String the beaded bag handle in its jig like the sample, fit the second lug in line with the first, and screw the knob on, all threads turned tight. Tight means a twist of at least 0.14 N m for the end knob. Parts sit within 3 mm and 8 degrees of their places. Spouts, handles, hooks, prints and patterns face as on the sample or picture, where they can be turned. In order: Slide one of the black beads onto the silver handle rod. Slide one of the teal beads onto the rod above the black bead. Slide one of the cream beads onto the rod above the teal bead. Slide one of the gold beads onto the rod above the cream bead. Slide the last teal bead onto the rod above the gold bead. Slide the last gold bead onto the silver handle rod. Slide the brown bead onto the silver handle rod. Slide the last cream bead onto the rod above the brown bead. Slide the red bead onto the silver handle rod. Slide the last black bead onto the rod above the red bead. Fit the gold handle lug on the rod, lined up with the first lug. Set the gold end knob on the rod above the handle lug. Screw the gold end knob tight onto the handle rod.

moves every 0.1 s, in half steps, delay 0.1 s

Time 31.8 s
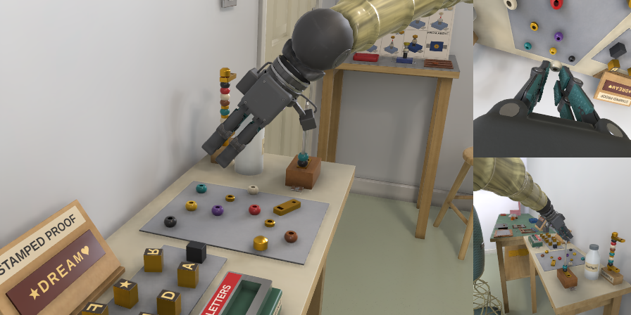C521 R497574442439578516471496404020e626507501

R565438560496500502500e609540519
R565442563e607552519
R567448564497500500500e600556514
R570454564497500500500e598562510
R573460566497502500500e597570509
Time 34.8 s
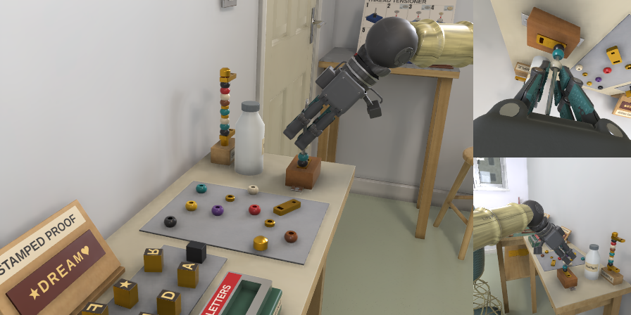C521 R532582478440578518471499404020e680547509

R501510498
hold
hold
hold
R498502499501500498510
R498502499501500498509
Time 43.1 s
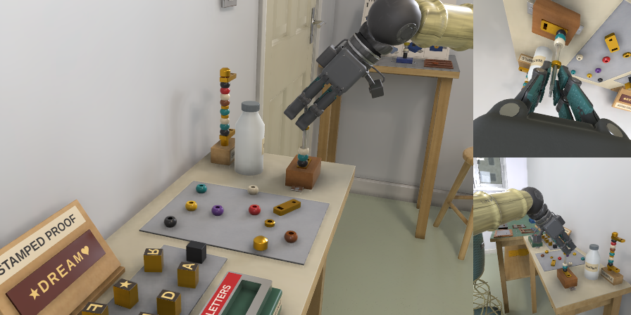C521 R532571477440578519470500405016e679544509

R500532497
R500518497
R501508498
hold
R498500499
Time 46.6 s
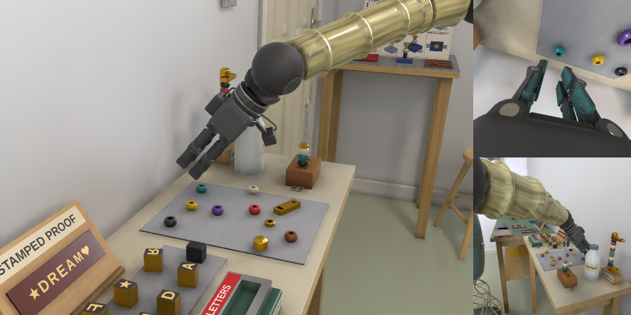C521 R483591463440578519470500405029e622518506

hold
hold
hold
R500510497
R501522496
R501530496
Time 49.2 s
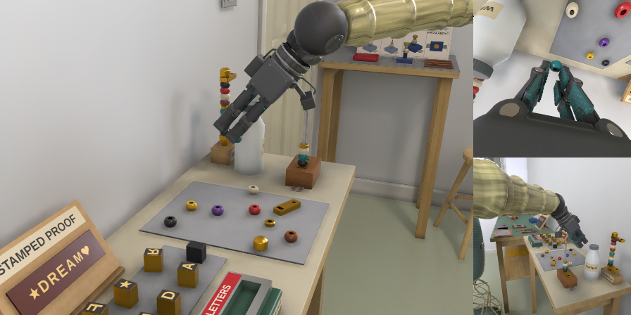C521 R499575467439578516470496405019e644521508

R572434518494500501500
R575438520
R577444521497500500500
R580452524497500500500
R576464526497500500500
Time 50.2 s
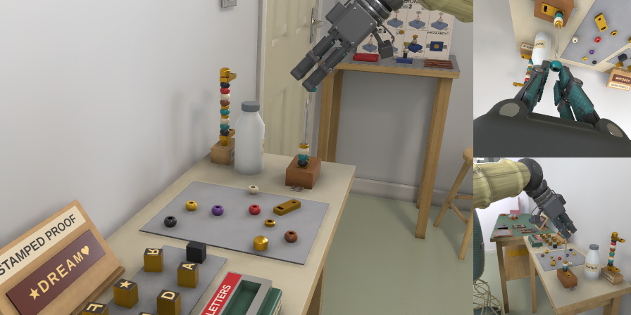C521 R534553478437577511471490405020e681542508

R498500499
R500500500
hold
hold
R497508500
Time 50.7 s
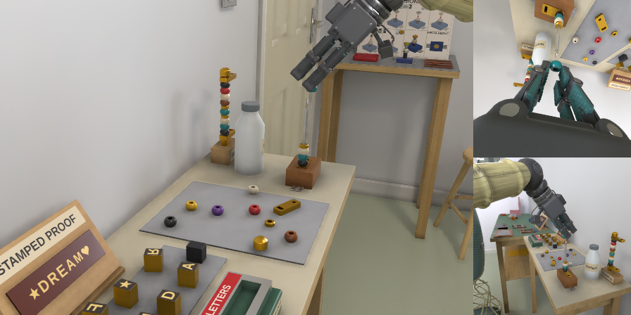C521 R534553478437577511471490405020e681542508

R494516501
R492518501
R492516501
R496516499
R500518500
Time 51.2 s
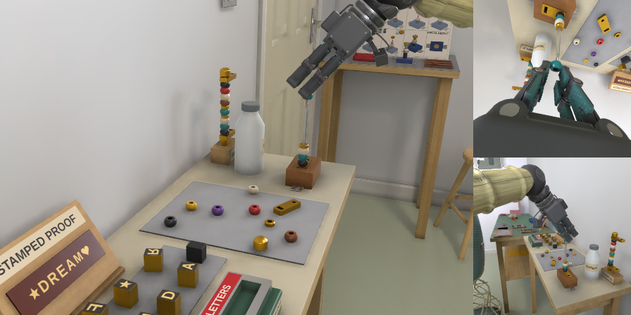C521 R533557478438577511471490405020e680542508

R503522500
R503528500503500500500
R499544494511500496500
R496558492518500493500
R496564492514500495500
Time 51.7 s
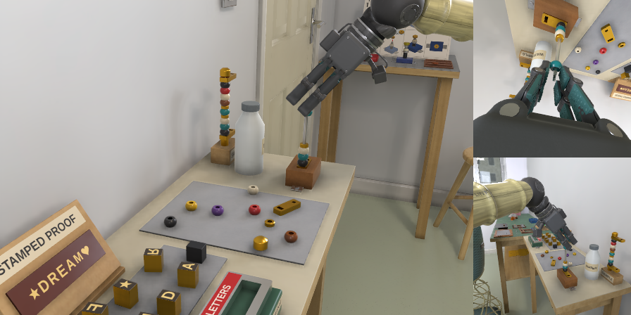C521 R533567478439578515471496404019e681544509

R499564494
R501546498
R500526500
R500510497
hold
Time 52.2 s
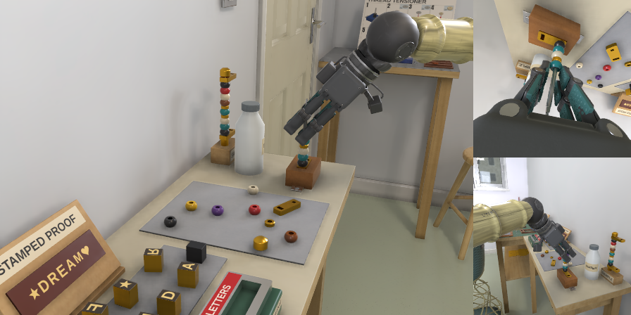C521 R532579477440578518471500404019e680546509

hold
hold
R500498500500500500510
hold
hold
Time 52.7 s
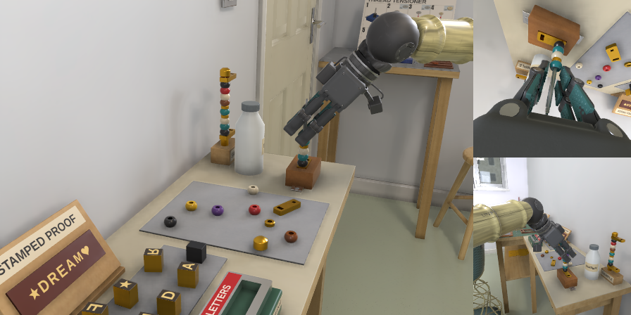C521 R533579477440578518471500404029e680546509

hold
R509498495
R528494486
R550490475
R562490462
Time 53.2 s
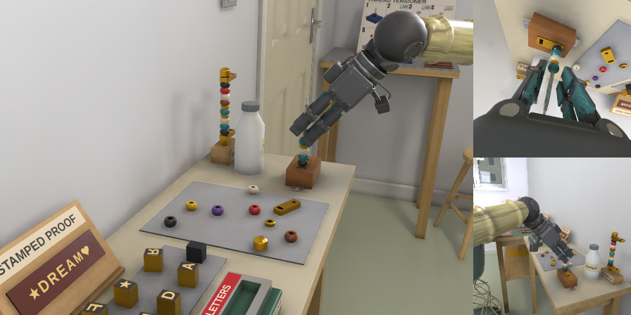C521 R535579476440578518471500404030e682549509

R549492449
R518498441
R480506434e453442509
R449512428e417404512
R432514425e391390510
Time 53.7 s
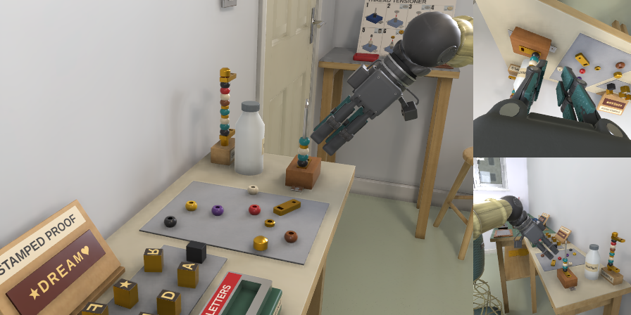C521 R542578461440578519470500404030e683549508

R427514424e379392503
R428514427498500499495e374402496
R426514428e370412488
R431520432e377430483
R438530437e383450481
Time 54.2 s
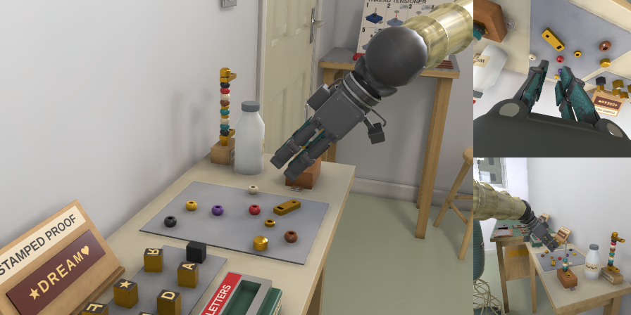C521 R522582440440578519470500405025e650520508

R453538453e405474485
R472538474e441496495
R492526491
R500512497
hold
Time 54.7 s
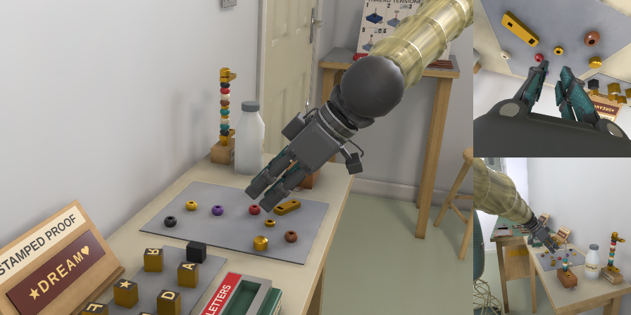C521 R513591432440578519470500405025e629514505

hold
hold
hold
hold
R500510500
R499522502
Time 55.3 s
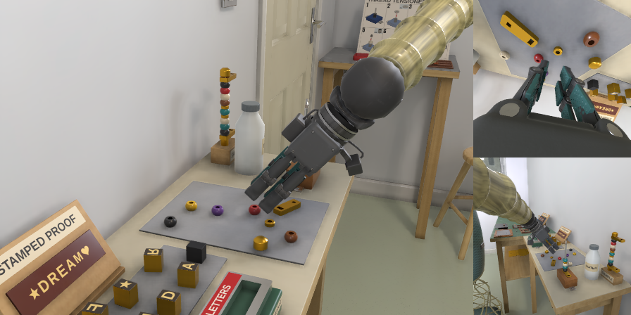C521 R513591431440578518470500404025e629514505

R499530502
R499530502
R500524500
R501514498
R501506498
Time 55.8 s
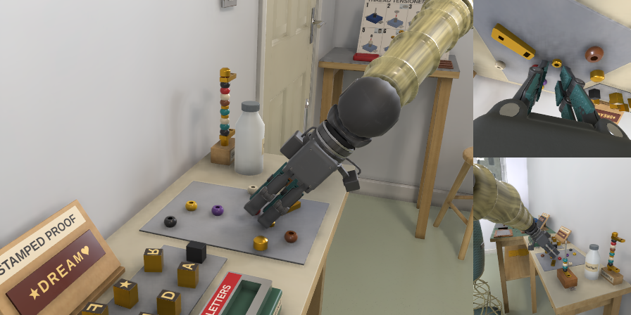C521 R513599432440578518470500404025e626517506

hold
hold
R498500499500500500484
hold
hold
hold
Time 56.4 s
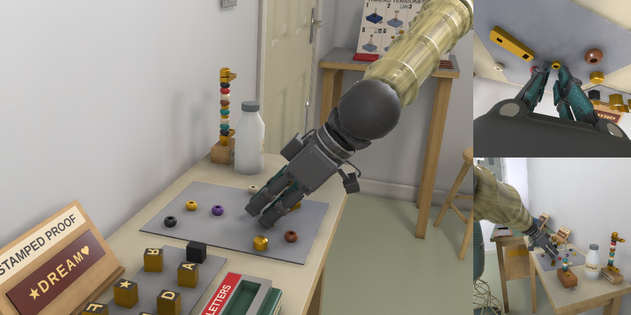C521 R513599432440578518470500404016e626517506

R502488501
R502470504
R506450512
R513432525497500500500e565498504
R522422540496500502500e590512508
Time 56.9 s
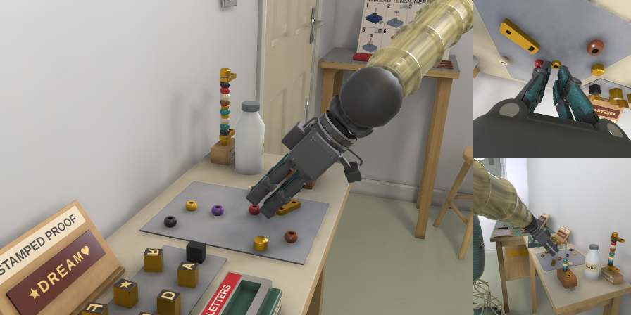C521 R514593433440578518470500404016e630515506

R531424552496500502500e601524510
R533428556495500504500
R533428556495500504500
R535430557494500501500
R533432558494500501500
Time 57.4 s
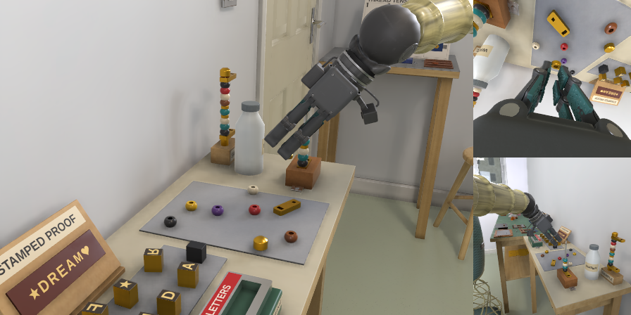C521 R522572447438577514471494405016e657523508

R532436563495502504500
R533442568496502502500
R528452575496500502500
R523466581496500502500
R519482570
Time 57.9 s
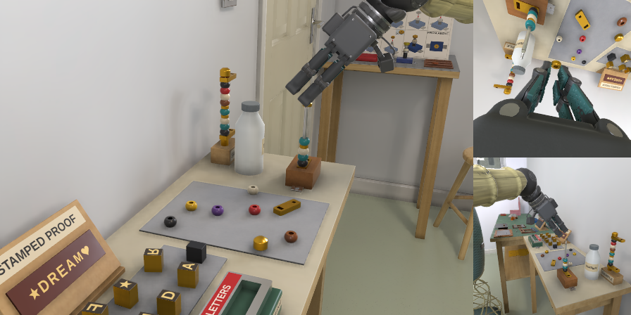C521 R531555466437577510471488405016e676536508

R513494553
R505500529
hold
hold
R498500499
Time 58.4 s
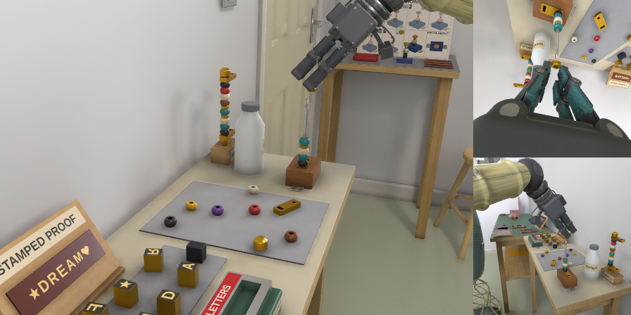C521 R534553478436577509471487405016e682543508

hold
hold
hold
R498508499
R496516499498500499500
R492518501
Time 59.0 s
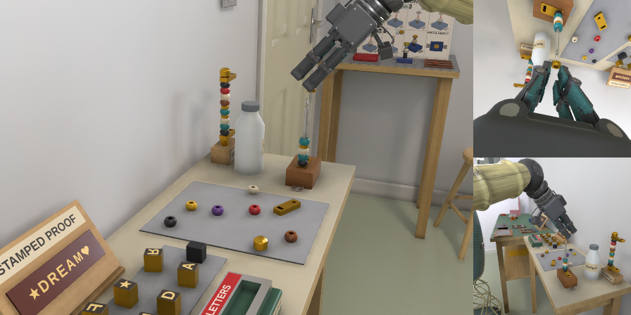C521 R534554478436577509471487405016e682543508

R490516500
R494514501
R500516500
R503522500
R501530498502500501500
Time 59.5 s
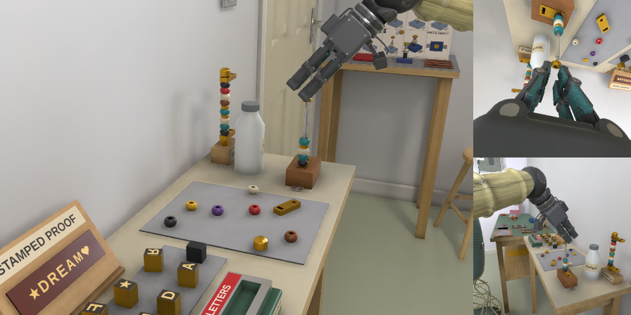C521 R533559479437577509471487405016e681544508

R498540493514500495500
R496548489525500491500
R496548489519500492500e482496507
R499550494e494514505
R503538500500500500500
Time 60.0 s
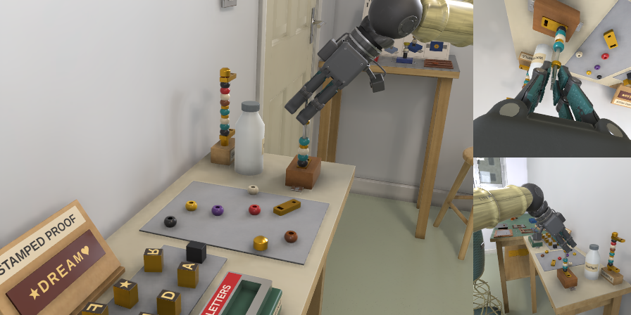C521 R532570477440578518470500404016e679544509

R501522498
hold
R498500499
hold
hold
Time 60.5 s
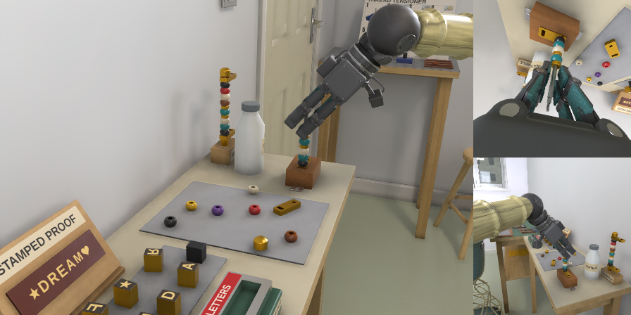C521 R532576477440578518470500404016e679546509

R501498498500500500513
hold
hold
R498500499
R502500497
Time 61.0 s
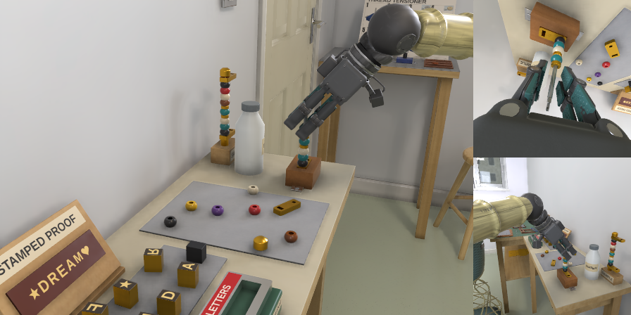C521 R533576477440578518470499404029e679546509

R520496490
R542490482
R558486464500506500500
R556484447500512500500
R523488434501518498500
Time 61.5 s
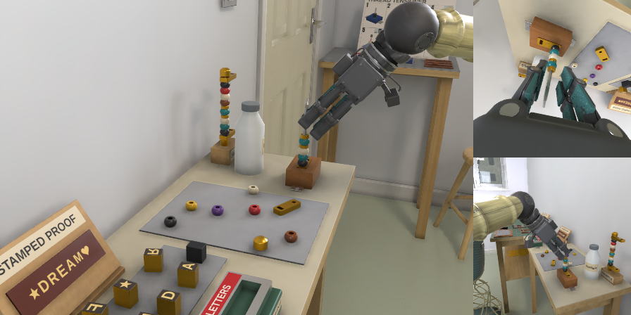C521 R541574473440578519469499405029e685551508

R486494429501522498500
R461502430500526497500e399390510
R453506433498526499500
R453510436498526499500
R458514437500528500500
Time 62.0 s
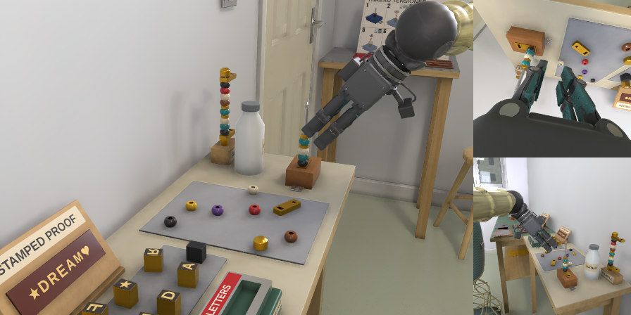C521 R537573455446578532449500414029e666530509

R460518431500528500500
R465522428498528499500e357416463
R469522426498528499500e354424453
R470528424498528499500e353432442
R470540421500528500500e346446435
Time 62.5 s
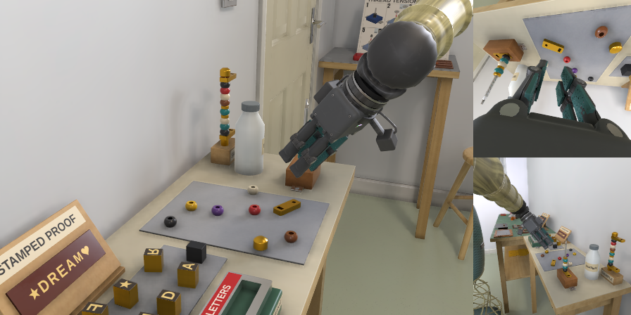C521 R527579436456578545428500431029e627504500

R475550428500526500500e355468436
R484548455500518500500e400492459
R495536481498508499500e448506483
R501518496
hold
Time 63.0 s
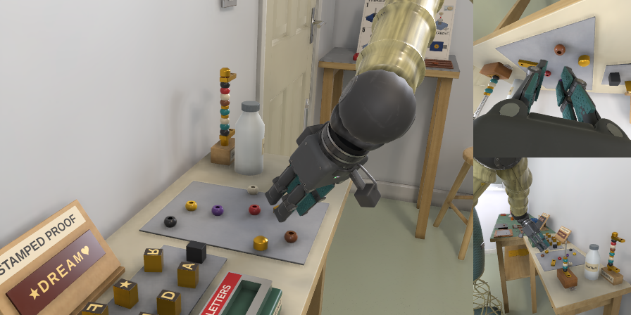C521 R522590420466578553416500446029e596496486

R498500499500500500500
hold
hold
hold
hold
hold
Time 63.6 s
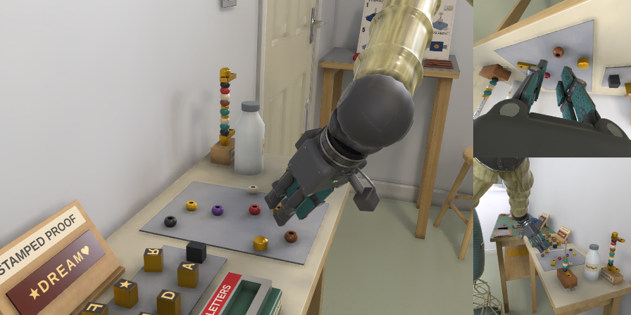C521 R521591420466578553416500446029e595496486

R502500501
hold
hold
hold
R500510500
R500520500
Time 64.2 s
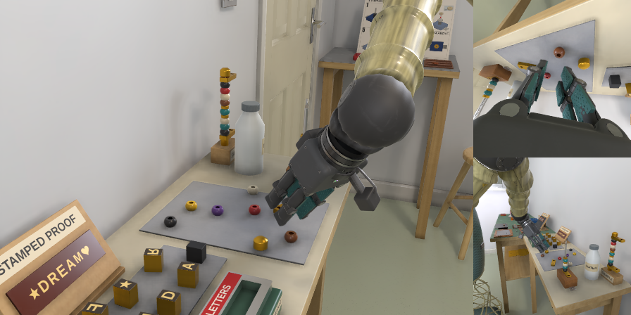C521 R522591421466578553416500446029e595497486

R500528500
R501530498
R501524498
R498514499
R498506499
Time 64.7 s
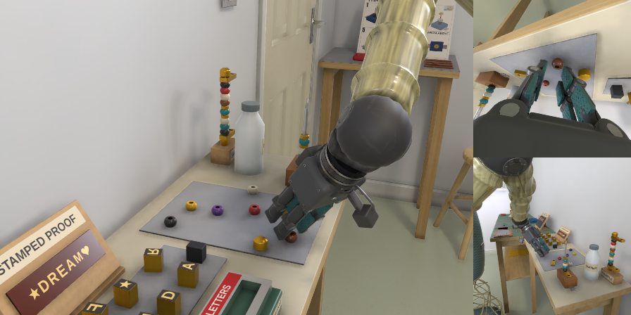C521 R522597421466578553416500446029e592499486

hold
R501500498500500500483
hold
hold
hold
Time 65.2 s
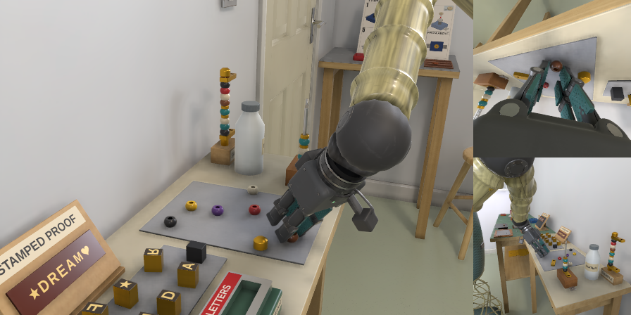C521 R522599421466578553416500446020e591499486

R500496500e504506505
R500478503
R503458510499496502500
R508436526499488502500
R515426547499480502500e625506548
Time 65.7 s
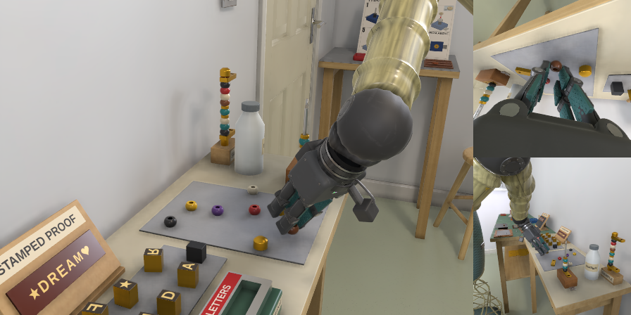C521 R522594422465578552417500445020e596498488

R518428562496476502500e648530561
R518438569496472502500e653548560
R518442569498470503500e652560551
R519444570499470504500e648572543
R520442573498470503500e642582536
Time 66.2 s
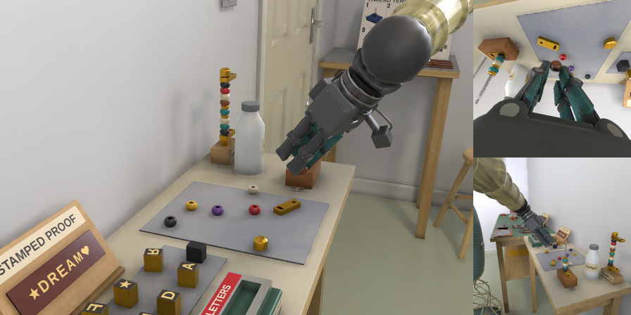C521 R526577436455579541430497429020e635507502

R520440576496468505500
R520440579498468506500
R521440581499468504500
R518448582498472503500
R513456585499474504500
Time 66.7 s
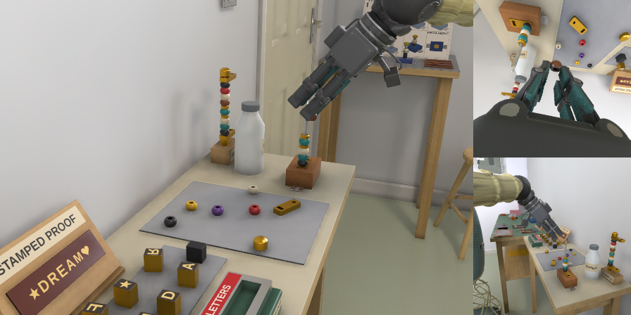C521 R532559460441578521457492410020e669531509

R508472575500482503500
R506490555502492501500
R500500530502498501500
hold
R500500500500500500500
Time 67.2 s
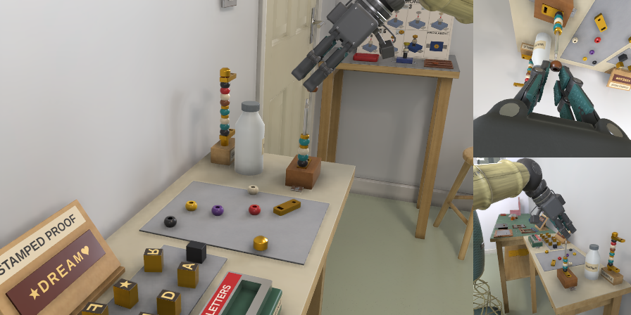C521 R535553478437577511471490405020e681544508

hold
R498500499
hold
hold
hold
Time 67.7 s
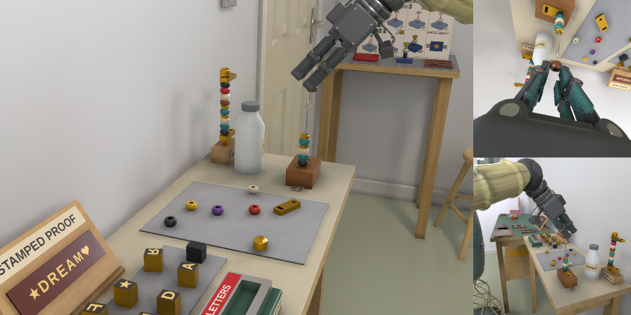C521 R534553478437577511471490405020e681544508

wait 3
R500498497
hold
hold
R498502499
R497508498
R494514498
R491516498
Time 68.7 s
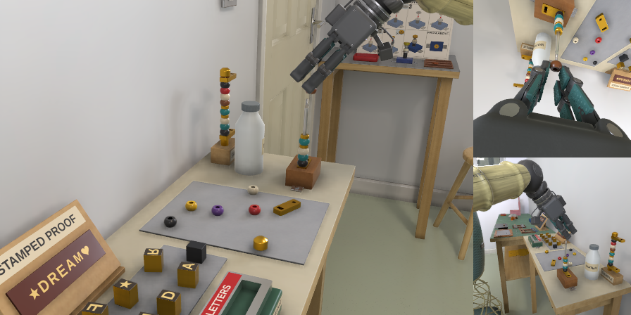C521 R534554478437577511471490405020e680544508

R490516500
R496518502
R502520501
R503522500
R501526498501500498500
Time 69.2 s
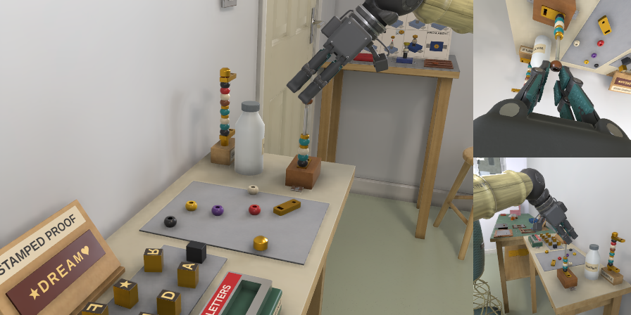C521 R533559478437577511471490405020e680545509

R499534494511500496500
R497540490518500493500
R496544492514500495500
R498542496
R501534498
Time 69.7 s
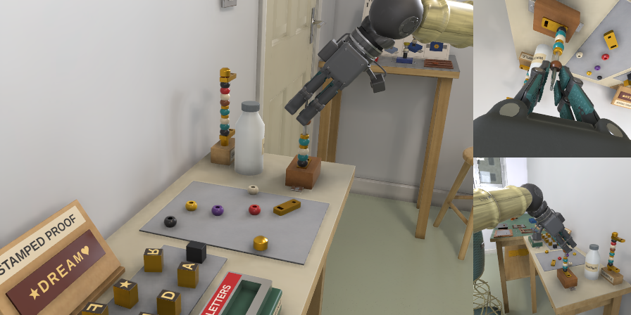C521 R532569477440578518470499404020e679545509

R500520500
hold
R500500497
hold
hold
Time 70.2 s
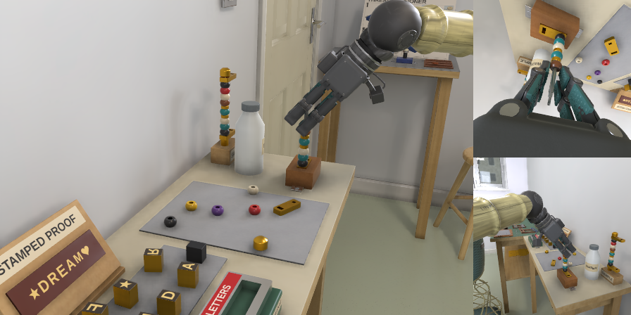C521 R532574477440578518471499404020e679546509

R500498500501500498510
hold
hold
hold
R502500497
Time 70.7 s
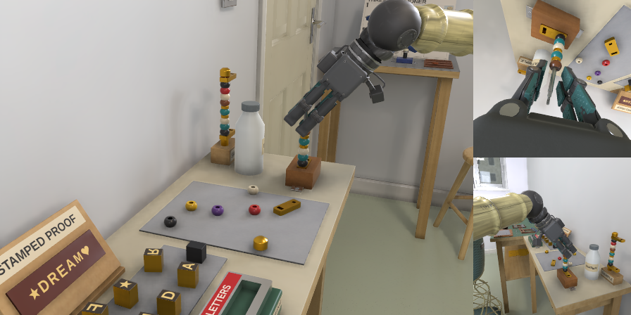C521 R533574477440578519471500404030e679546509

R516496492
R537492485
R555490471
R559492462
R539496456
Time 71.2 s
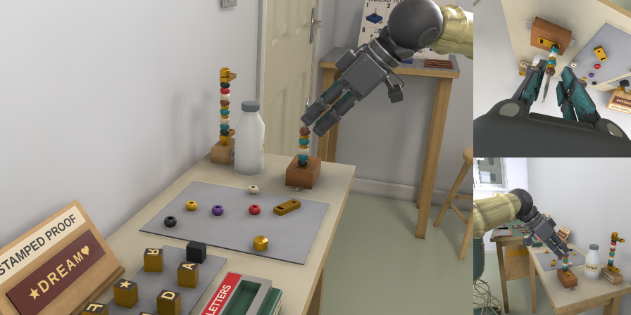C521 R540573474440578519470500404030e684551508

R509504456
R466514459
R435520463e429432516
R417524474e411430515
R409526488
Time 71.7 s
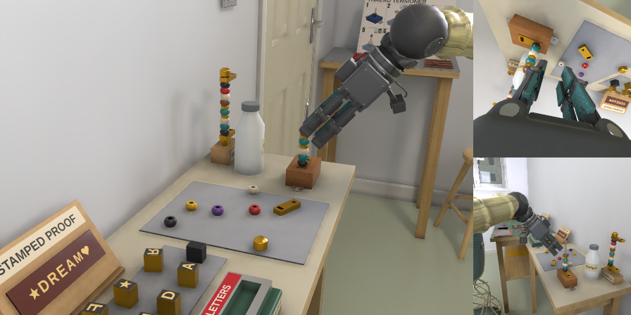C521 R536575462440578519470500404030e678544509

R406524498
R408526502
R416538504
R431546505
R458544503e454504505
